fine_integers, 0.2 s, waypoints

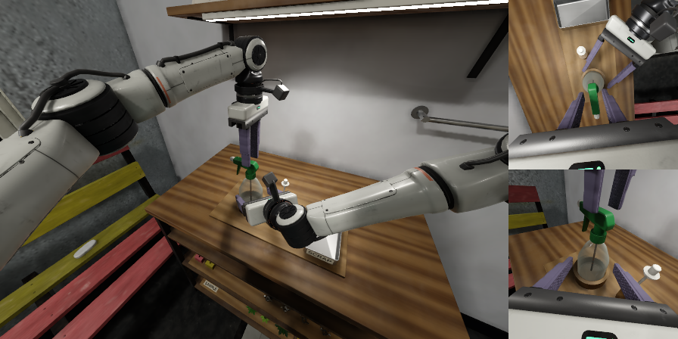R 553 83 88, 75 44 -50, 50 -86 0, 99. L 581 100 213, 0 0 -100, -95 30 0, 43. Base. Head 10 36. Camera 156 15 487, 79 14 -59, 17 -99 0
55260,8308,8782,-24287,-6548,-14043,9901,58084,9960,21297,-18627,25292,15,4303,0,0,0,1708,6327

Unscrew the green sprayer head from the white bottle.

56996,9387,7527,-24284,-6564,-14032,9901,58075,10003,19511,-18709,25241,8,4303,0,1,0,1721,6322
